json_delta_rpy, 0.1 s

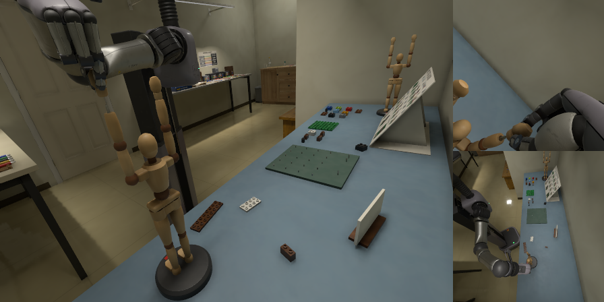R 210 -670 1136, 0 1 -100, 84 -54 -1, 1, tips 13 29 104, 14 47 106, 6 37 57, -8 35 51. Base. Camera 432 -922 1143, -22 89 -40, 98 19 -12

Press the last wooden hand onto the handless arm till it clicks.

{"arm": {"position": {"x": 0.3, "y": 0.0, "z": -3.1}, "rotation": {"roll": -0.3, "pitch": -1.0, "yaw": 0.2}, "grip": 0.00}}
